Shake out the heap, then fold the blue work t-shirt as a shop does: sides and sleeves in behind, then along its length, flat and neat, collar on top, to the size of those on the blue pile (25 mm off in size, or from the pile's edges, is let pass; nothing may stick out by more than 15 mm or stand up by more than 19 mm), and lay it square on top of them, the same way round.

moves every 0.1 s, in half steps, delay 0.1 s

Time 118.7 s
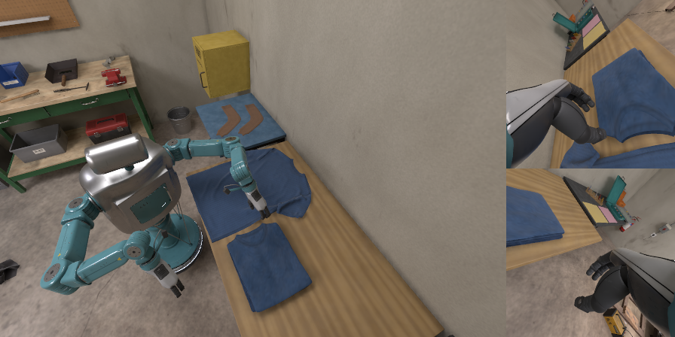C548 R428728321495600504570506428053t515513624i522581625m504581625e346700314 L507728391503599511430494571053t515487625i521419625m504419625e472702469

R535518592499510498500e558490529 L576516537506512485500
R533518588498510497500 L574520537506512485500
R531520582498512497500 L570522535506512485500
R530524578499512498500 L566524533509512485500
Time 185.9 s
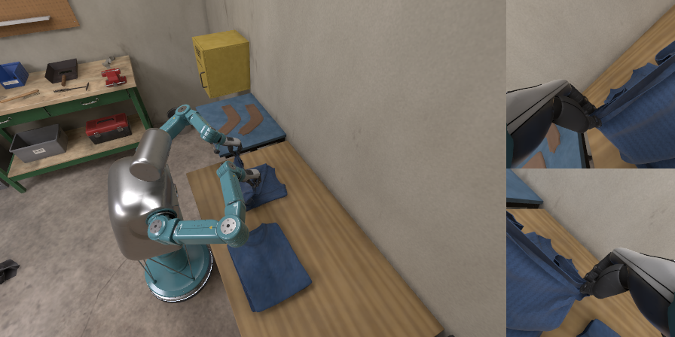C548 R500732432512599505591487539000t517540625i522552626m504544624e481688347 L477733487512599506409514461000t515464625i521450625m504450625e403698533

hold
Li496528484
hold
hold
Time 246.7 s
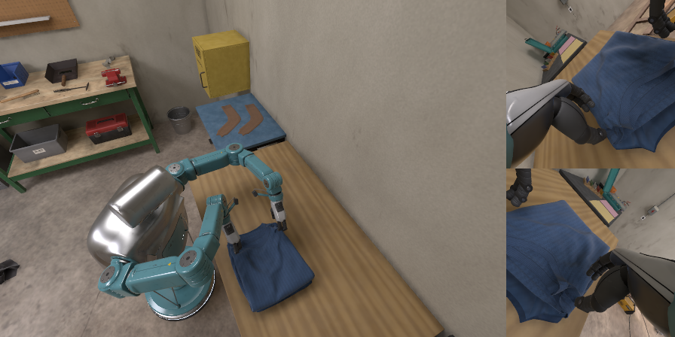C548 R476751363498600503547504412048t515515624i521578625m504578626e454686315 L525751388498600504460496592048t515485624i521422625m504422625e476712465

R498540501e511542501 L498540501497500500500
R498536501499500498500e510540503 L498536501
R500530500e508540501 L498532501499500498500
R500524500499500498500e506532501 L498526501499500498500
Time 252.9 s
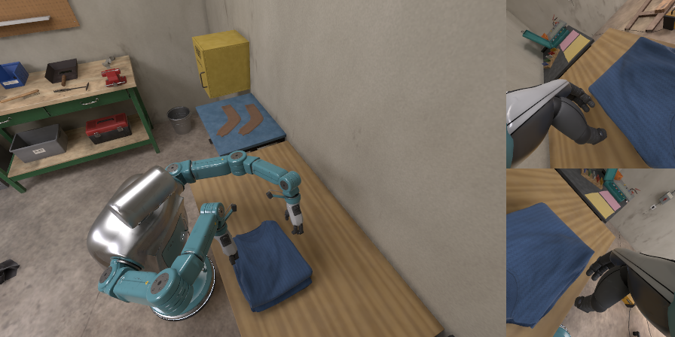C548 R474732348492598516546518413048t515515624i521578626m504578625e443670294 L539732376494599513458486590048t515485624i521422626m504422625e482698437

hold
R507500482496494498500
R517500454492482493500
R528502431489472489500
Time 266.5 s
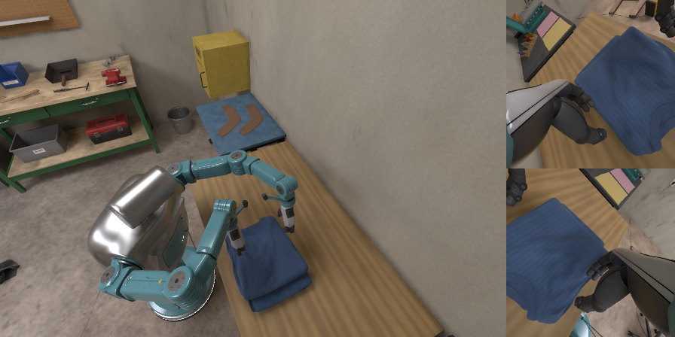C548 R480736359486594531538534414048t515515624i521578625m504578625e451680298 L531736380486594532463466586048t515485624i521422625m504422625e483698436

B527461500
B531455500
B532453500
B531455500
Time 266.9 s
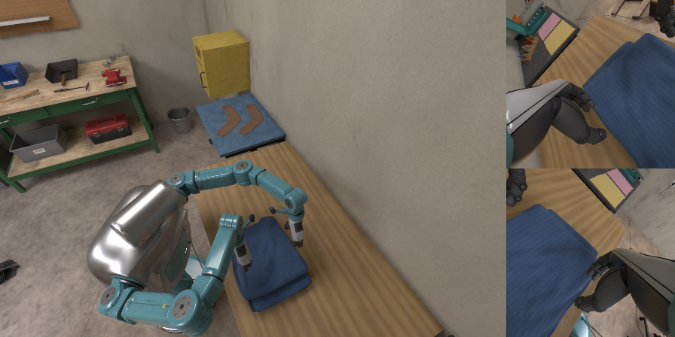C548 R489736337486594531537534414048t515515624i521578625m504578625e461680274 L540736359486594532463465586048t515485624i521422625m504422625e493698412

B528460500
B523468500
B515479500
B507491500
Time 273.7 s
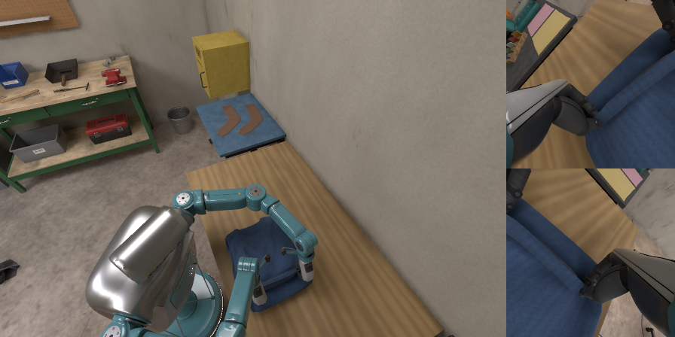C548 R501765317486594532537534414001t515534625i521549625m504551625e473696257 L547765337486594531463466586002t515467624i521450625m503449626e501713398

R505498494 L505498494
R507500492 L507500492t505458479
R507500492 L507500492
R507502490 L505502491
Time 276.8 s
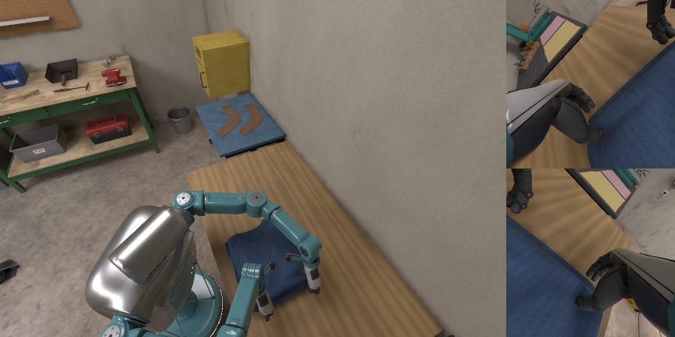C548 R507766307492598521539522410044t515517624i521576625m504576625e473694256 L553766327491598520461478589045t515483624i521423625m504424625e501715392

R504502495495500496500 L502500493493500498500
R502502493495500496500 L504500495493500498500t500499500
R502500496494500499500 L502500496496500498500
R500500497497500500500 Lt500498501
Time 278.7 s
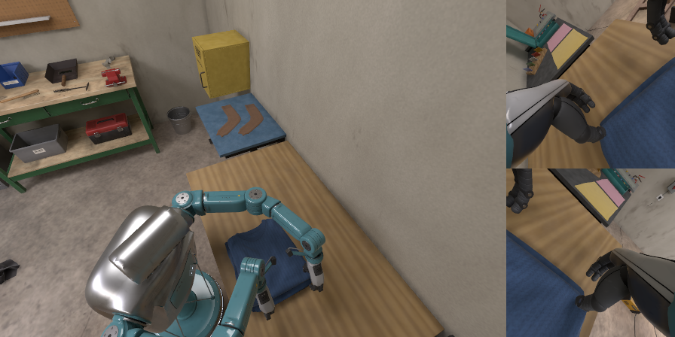C548 R507750307491597521539523411044t515517624i521576625m504576625e470686255 L553750328491597520461478589044t515482624i521423625m504424625e501706391

R476448534504498502500e490468520 L489448539507500502500
R469446542505498504500 L487444548
R464446545505498504500 L484446555505500504500
R459440555504498502500e482450539 L483440563505500504500
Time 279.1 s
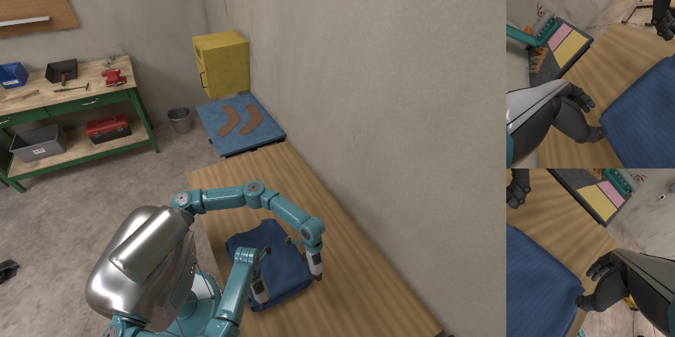C548 R501739314489596524540526412044t515517624i521576625m504576625e468680259 L551738336490597524461474589044t515482624i521423625m504424625e500700398

R452440559504498502500e477444545 L477440568505500504500
R449440565505498504500e472444549 L476440574504500502500
R450444563505498504500e471450550 L480444576504500502500
R467460543e478466534 L486462551504500502500
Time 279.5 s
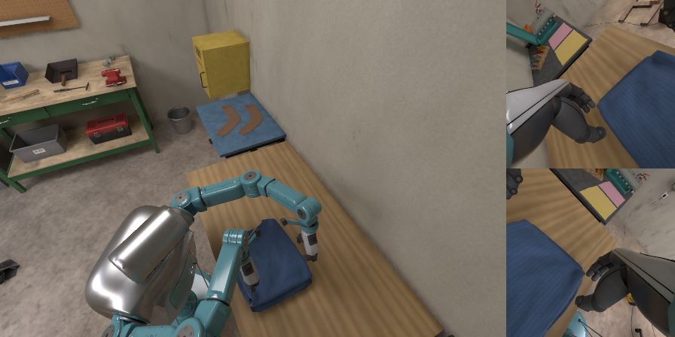C548 R492728325488596527541529414044t515517624i521576625m504576625e464671266 L547727349489596527462471588044t515482624i521423625m504424625e498696406

R485484517501500502500 L493484520
R500498500
hold
hold
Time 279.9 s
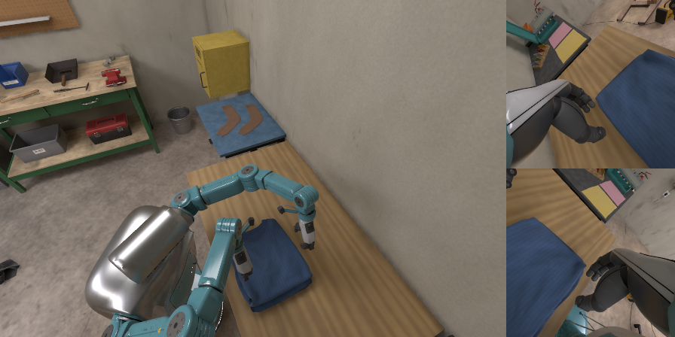C548 R488722331487595528541531414044t515517624i521576625m504576625e461666271 L545722356488595528462469587044t515482624i521423625m504424625e496694410

hold
L481504535492494496500
L464506571484488492500e460520612
L454510591479486489500
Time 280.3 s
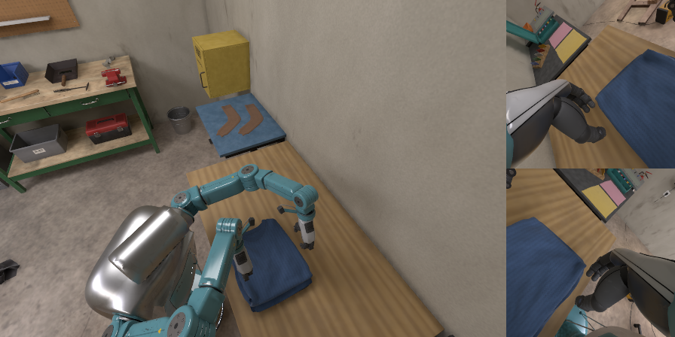C548 R488722331486595528541531414044t515517624i521576625m504576625e461666271 L543723360489596525459473587044t515482624i521423625m504424625e493696421

L455514585479486489500
L455520580480484490500
L456524577481484492500
L455526575480486490500
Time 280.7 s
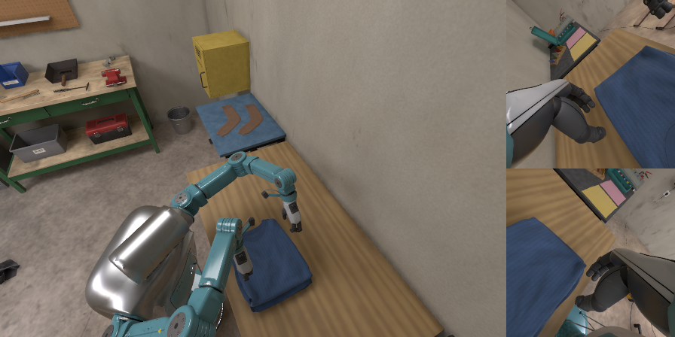C548 R488722331487595528541531414044t515517624i521576625m504576625e461666271 L535726375495599511449488585044t515482624i521423625m504424625e482702440

L454528571480488487500
L454532568478488484500
L454538565477488483500
L452544562475488481500
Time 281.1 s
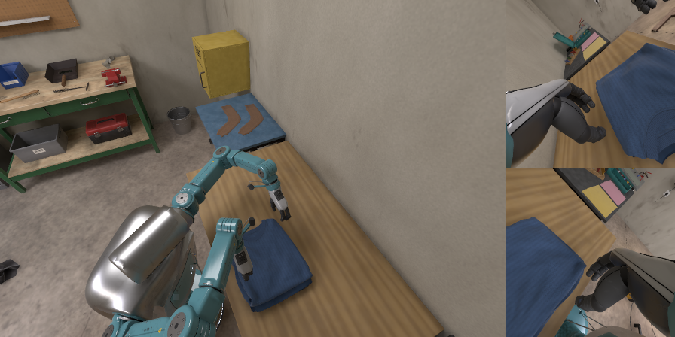C548 R488722331486595528541531414044t515517624i521576625m504576625e461666271 L525732390504600496441506580044t515482624i521423625m504424625e460708457

L452552559475490481500
L451560558475490481500e362508521
L451564555475490481500e374516506
L452568552476488478500e382528495
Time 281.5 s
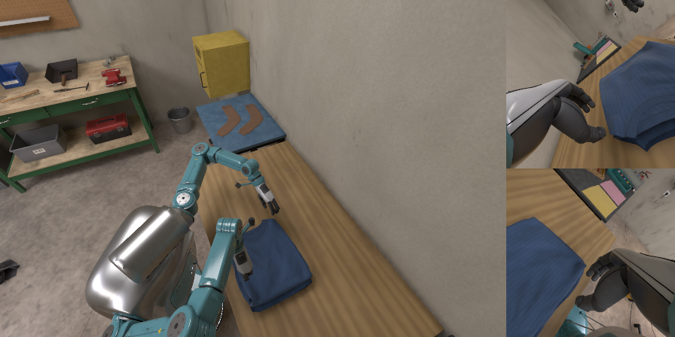C548 R488722331486595528541531414044t515517624i521576625m504576625e461667271 L516742402519596479437528572044t515482624i521423625m504424625e431710465

L455568547478490481500
L472544529486494488500
hold
L501502502
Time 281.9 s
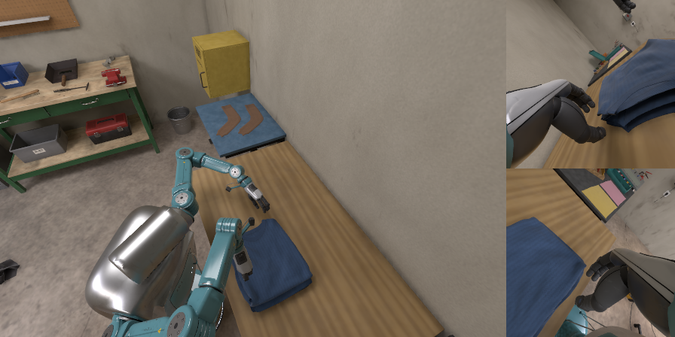C548 R487722331487595528541531414044t515517624i521576625m504576625e461666271 L507754411533588467437547562044t515482624i521423625m504424625e410717464

hold
hold
hold
L487502477510508510500
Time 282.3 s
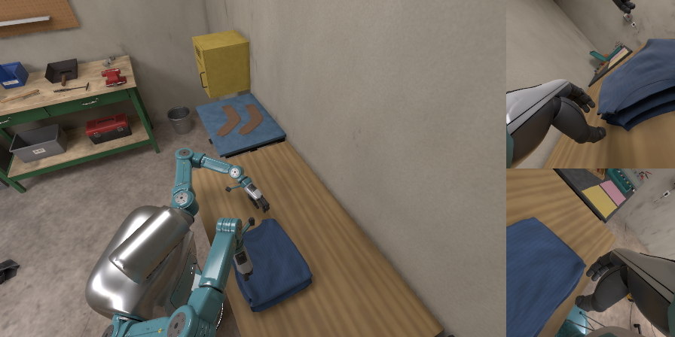C548 R488722331487595528541531414044t515517624i521576625m504576625e461666271 L508755411533588467437547562044t515482624i521423625m504424625e410717464

L474502457521514517500
L470502445525518519500
L473502448525520519500
L475504451523520520500
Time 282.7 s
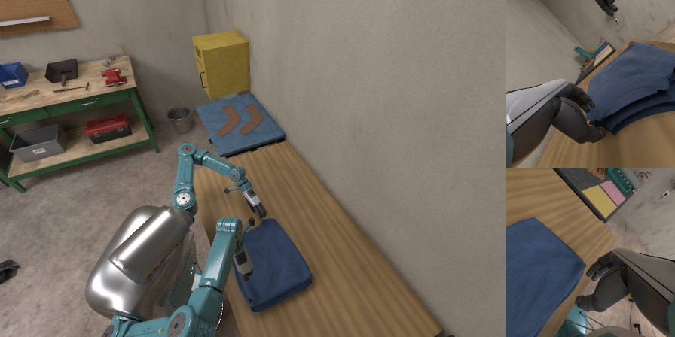C548 R488722331487595528541531414044t515517624i521576625m504576625e461666271 L502755403520595477440531574044t515482624i521423625m504424625e415711465

L476508453523518520500
L475514451523518517500
L476518453521518514500
L480520465519514511500
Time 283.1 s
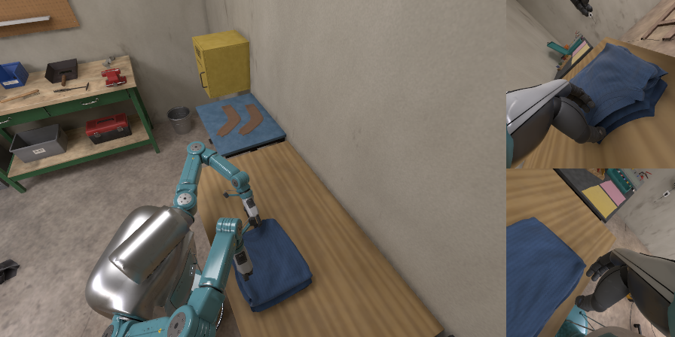C548 R488722331487595528541531414044t515517624i521576625m504576625e461666271 L496758393505600492448509585044t515482624i521423625m504424625e428708465

L489524479513512507500
L495524491
L499524498501502502500
L500522500
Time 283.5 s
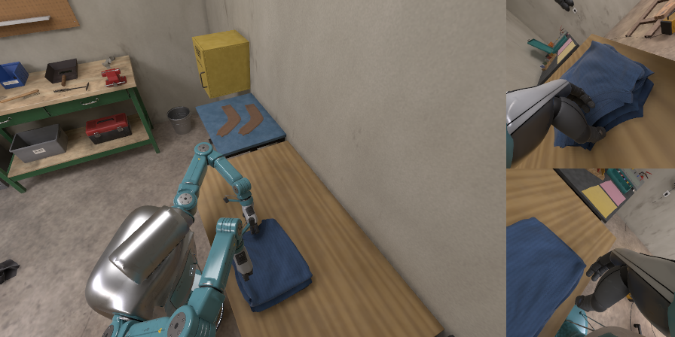C548 R488722331487595528541531414044t515517624i521576625m504576625e461666271 L494763389500600500454500589044t515482624i521423625m504424625e437709465

L500520500
L500514500
hold
hold
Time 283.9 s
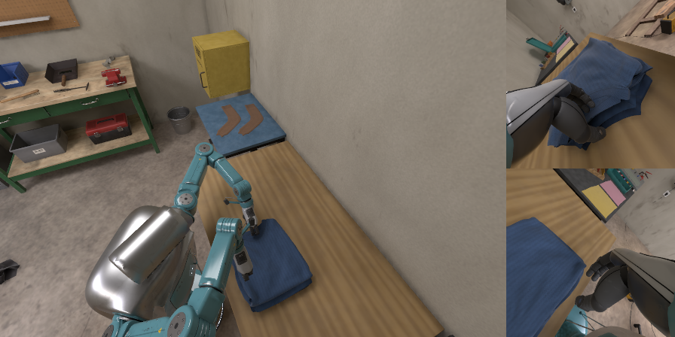C548 R488722331487595528541531414044t515517624i521576625m504576625e461666271 L494766389500600500454500589044t515482624i521423625m504424625e437710465

hold
L500502500
L500504500
L498504501
L498504504
L498504504
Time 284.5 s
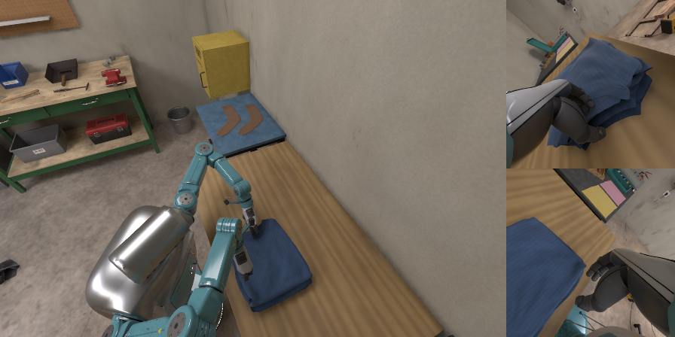C548 R488722331487595528541531414044t515517624i521576625m504576625e461666271 L494766389500600500454501589044t515482624i521423625m504423625e437710465

L498504507i500501500
L496504508
L496504508
L496504511i500502500m500502500
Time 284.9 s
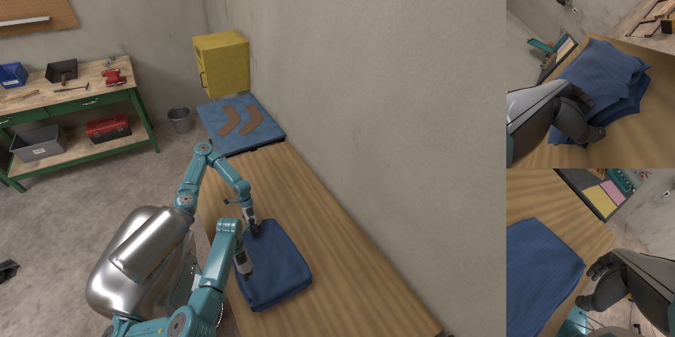C548 R488722331487595528541531414044t515517624i521576625m504576625e461666271 L494766391501600499454501589045t515482624i521423625m504422625e435709465

L496504511
L494504512
L494504512
L494504515i500503500m500503500
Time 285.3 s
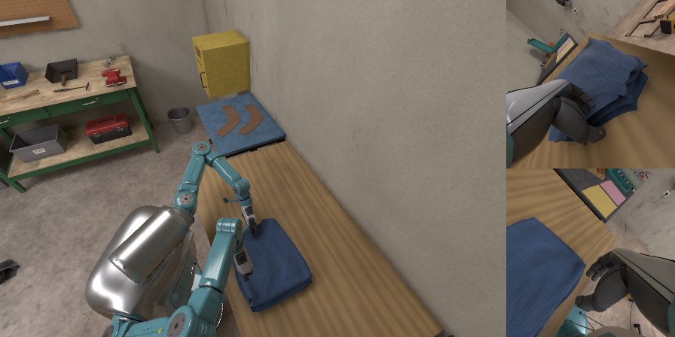C548 R488722331487595528541531414044t515517624i521576625m504576625e461666271 L493766392501600499454501589045t515482624i521423625m504422625e434709465

L494504515
hold
hold
Lm500502500
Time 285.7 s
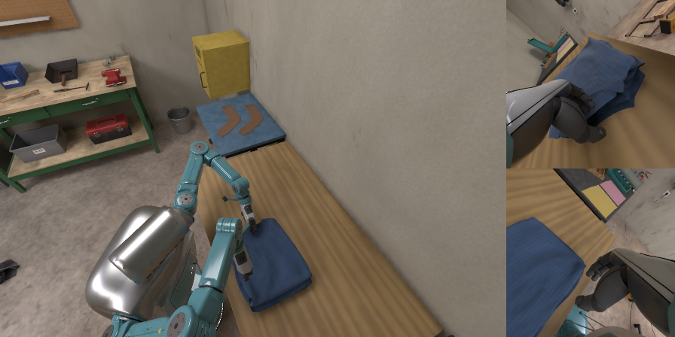C548 R488722331487595528541531414044t515517624i521576625m504576625e461666271 L492766394501600499454501589044t515482624i521424626m504424625e431708465

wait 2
L500490503504500502500
L500476503505500504500
L502464499505500504500
L505460496505500504500i500499500m500499500
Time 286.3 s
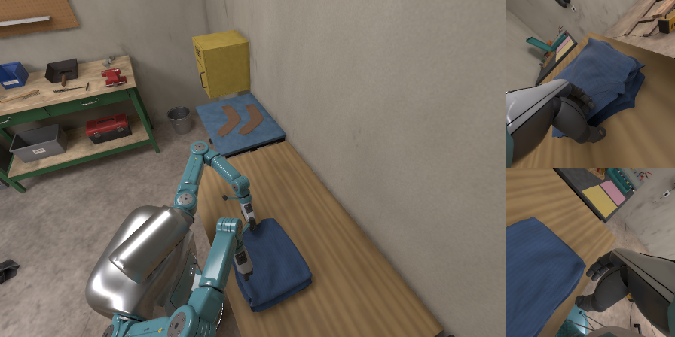C548 R488722331487595528541531414044t515517624i521576625m504576625e461666271 L492762394499600502454498589042t515482624i521425626m504426625e432708465

L512454493505502504500m500498500
L523448490507502502500
L538442484508502504500i500499500
L550436477509502505500
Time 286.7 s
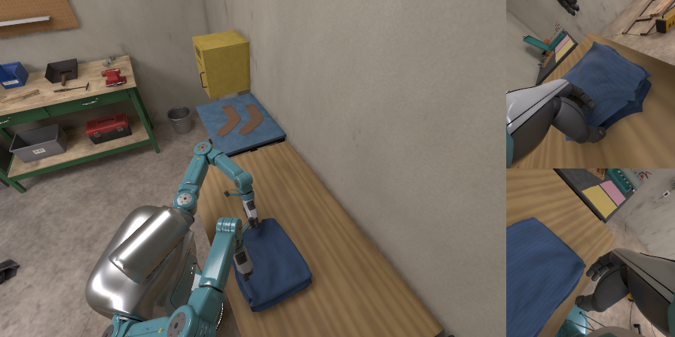C548 R488722331487595528541531414044t515517624i521576625m504576625e461666271 L495753393497600506455493589043t515482624i521424626m504424625e437709464

L561434468509502505500
L568436463508502504500e611498455
L569442459508502504500e605488447
L570448456510502503500
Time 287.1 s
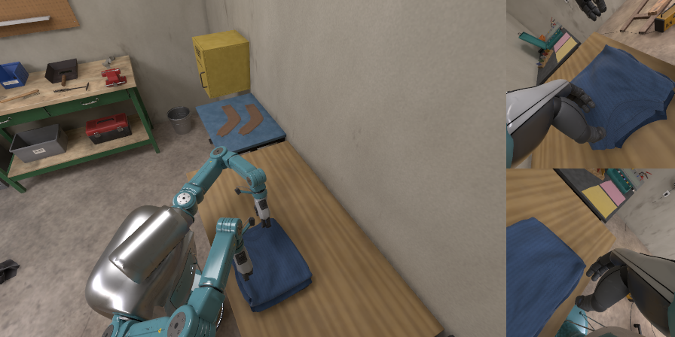C548 R488722331487595528541531414044t515517624i521576625m504576625e461666271 L510738385493599513457485589044t515482624i521424626m504424625e464709455

L569456455510502503500
L566462452510502503500
L564466448510502503500
L567468443510502503500
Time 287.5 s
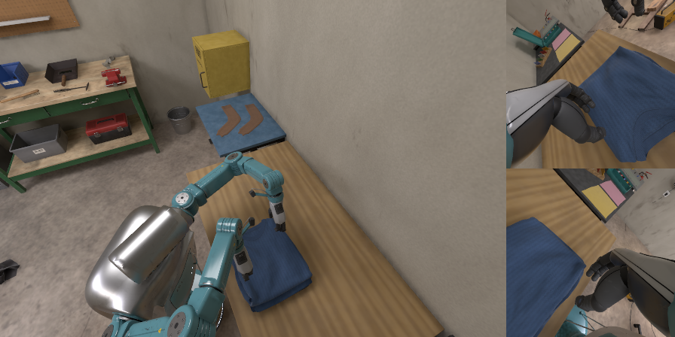C548 R488722331487595528541531414044t515517624i521576625m504576625e461666271 L524729375490598520459478589044t515482624i521424626m504424625e482706440

L571472438508504501500e561468412
L572476432508504501500
L574480428510502503500
L569484429507502502500
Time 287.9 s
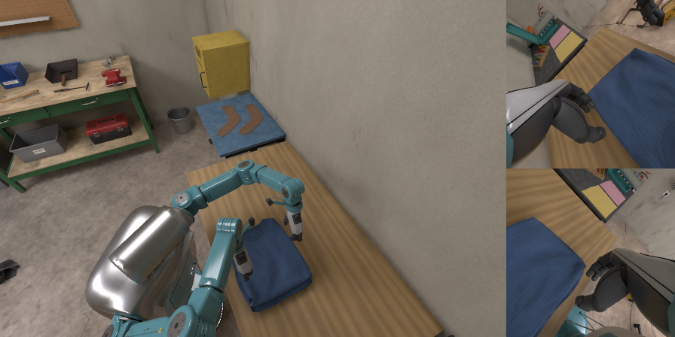C548 R488722331487595528541531414044t515517624i521576625m504576625e461666271 L539723361488596526462471588044t515482624i521424626m504424625e495699419

L543492454506502501500
L516496485
hold
hold
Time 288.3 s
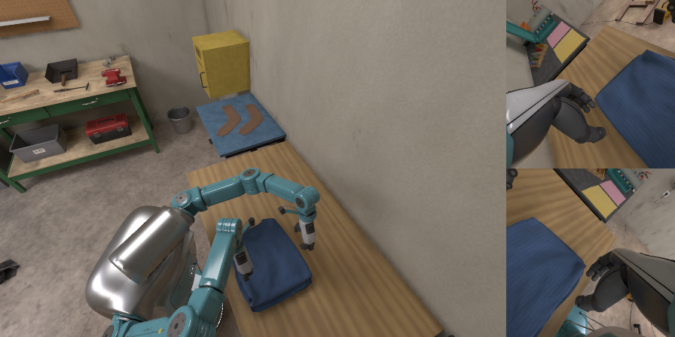C548 R488722331487595528541531414044t515517624i521576625m504576625e461666271 L545722356487595529463468587044t515482624i521424626m504424625e498697409

hold
R510534477495500496500 L513536477492500496500
R520566454487502493500 L524572456485500494500
R526580445484504492500 L528586448482500493500
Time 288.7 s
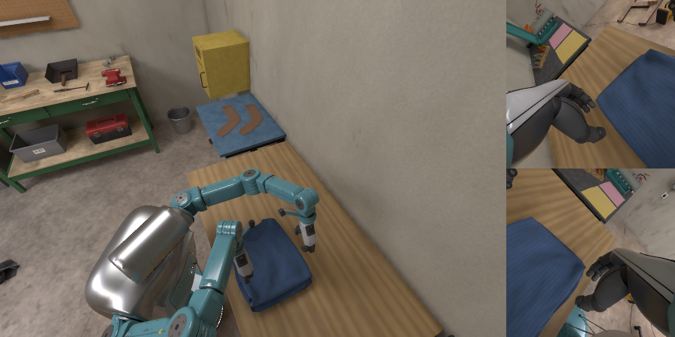C548 R490729326489597524541526413044t515517624i521576625m504576625e463669269 L547730351489596524462474589044t515482624i521424626m504424625e498701409

R524576449482502493500 L526580452484500492500e506544495
R519568455482502493500 L521572459484500492500e503540498
R516564462484502492500 L518568464483500491500e501542504
R512558470484502492500e522540503 L514562472481500492500
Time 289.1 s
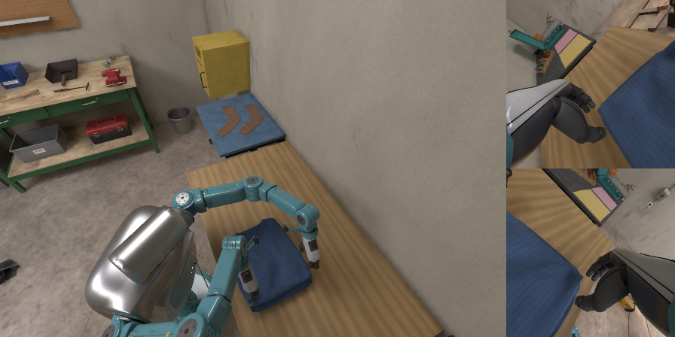C548 R494743317494599513540515410044t515517624i521576625m504576625e465672267 L552744343494599514461485591044t515482624i521424626m504424625e499708408

R508552481484502492500e525546506 L509552483482500493500
R504544492488502494500e524548512 L505544494488500494500
R500538497492500496500e522548506 L502538499492500496500
R500536500495500496500e520552500 L500536500
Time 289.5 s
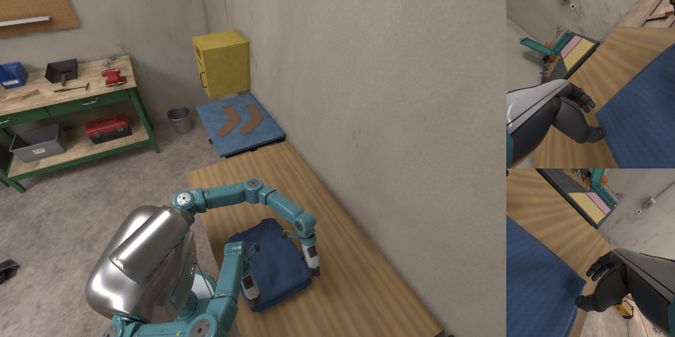C548 R496753313498600504540504408044t515517624i521576625m504576625e470681268 L554754339498600504461496592044t515482624i521424626m504424625e499716410

R500536500e518552501 L500534500497500500500
R498532501497500500500e514546499 L500530500
R498532501497500500500e513546500 L498530501499500498500
R501526502e510540500 L500524500
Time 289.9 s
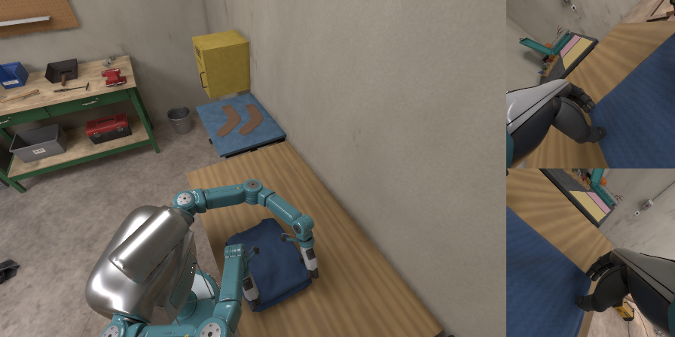C548 R496761313499600501540501408044t515517624i521576625m504576625e474694268 L554762339499600502461498592044t515482624i521424626m504424625e498721412

R500522500498500497500e507534500 L498520501497500500500
R500518500496500498500e505526504 L500514500
R498514501e504522505 L500510500
R500508500
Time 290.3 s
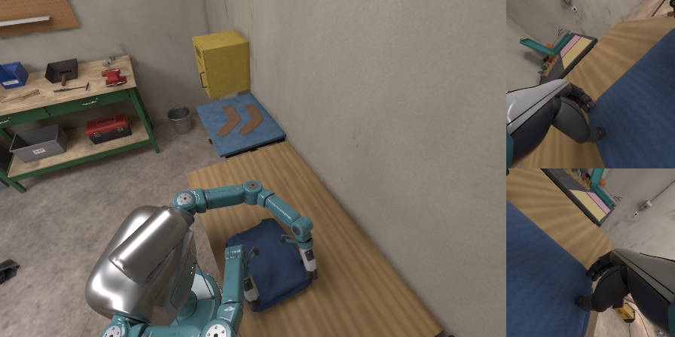C548 R495765313500600499540499408044t515517624i521576625m504576625e475700269 L553765339500600500461500592044t515483624i521424626m504424625e497723413

hold
L501504502
L501504502500500500500
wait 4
R502504499i500501501e502508499 L502504499
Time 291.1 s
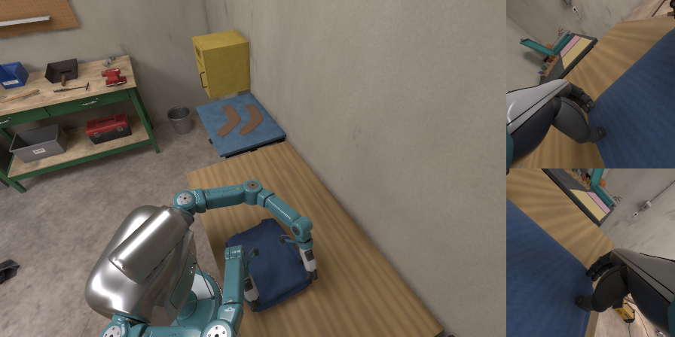C548 R496765313500600499540499408044t515518624i521576625m504576625e475700268 L553765339500600500461500592044t515483624i521424626m504424625e497723413

R502506499e502516496
R502506496e502520493 L503504498
R504504495e502518493 L502504496
R504504495t500500501 L504504495
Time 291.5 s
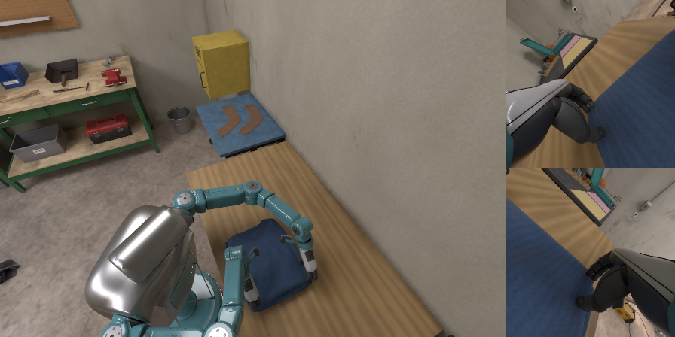C548 R496765313500600499540499408045t515516624i521576626m504576625e476703267 L554765338500600500460500592045t515483624i521424625m504424625e497723412

R502504493 L504504492
R504504492 L504504492
R505506491t501502500i500500499 L504504492
R505506491t501504499 L504502492i499500499
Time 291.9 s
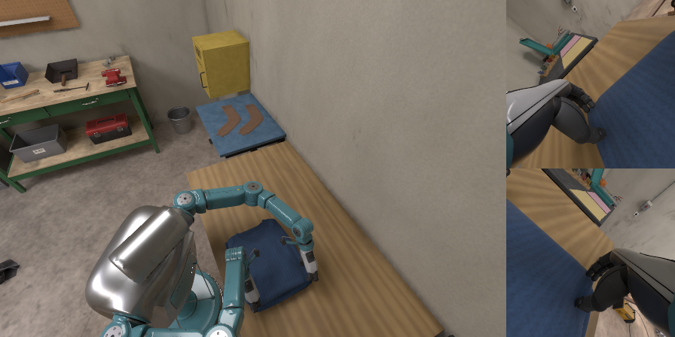C548 R496765312500600499540499408047t514514625i521576626m504576625e476704266 L554765337500600500461500592046t515484624i521424625m504424625e498723411

R505504491e498488501 L504502492t500497500
R504504492t501504499 L502502493
Rt501508499i500497500m500499500 Lt500496500i501499501
Rt501511499i500493500m500497500
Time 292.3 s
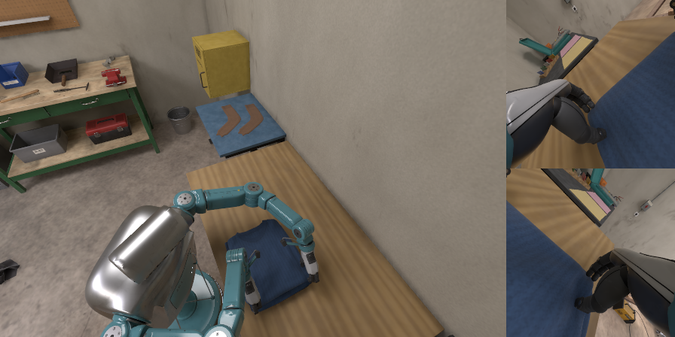C548 R497765311500600499540499408047t515514624i521576625m504576625e475702265 L555765336500600500460499592046t515485624i520424625m504424625e498723410

Rt501513498i500492499m500496499 Lt500496500
Rt501510499
Rt501506500m500497500 Lt501496500
Rt500502500i500499500
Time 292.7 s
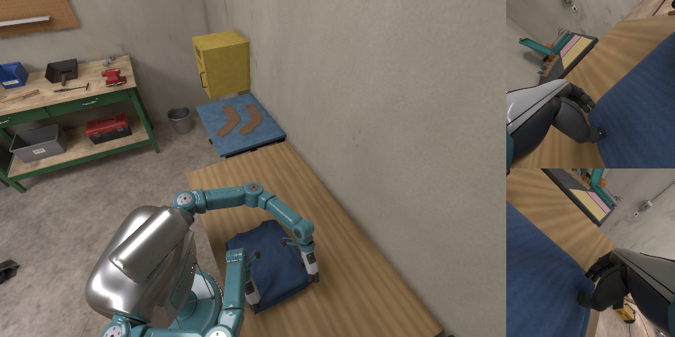C548 R497765311500600499540499408033t515523624i521569624m504572624e475702265 L555765336500600500460499592045t515483625i521423626m504424625e498723410

Rt500500501i500500501
hold
Rm500499500
Rt500501500i500499500
R502492499500500500500m500499500e498486501 L502494499
R502474499503500500500e494466499 L499480498503500500500
R502466499504500502500e491454495 L499472498t501497499
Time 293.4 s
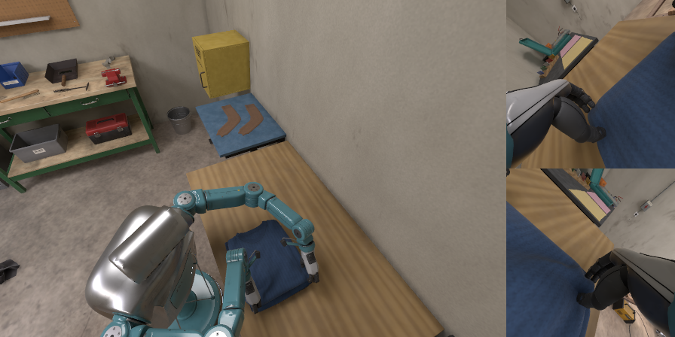C548 R497765311500600499540499408032t515522624i521569625m504570625e475701265 L555765336500600501461499592044t515482625i521423626m504424625e498723410

R500468500505500504500e491460495 L499474498504500502500t500499500
R510480493505500504500t500498500i500505500m500503500e490466487 L499484488504500502500t500502500
R523492480507500502500t500494500i500508500m500506500e493480480 L501494472504500502500
R534498466e493490468 L505500454504500502500t500502500
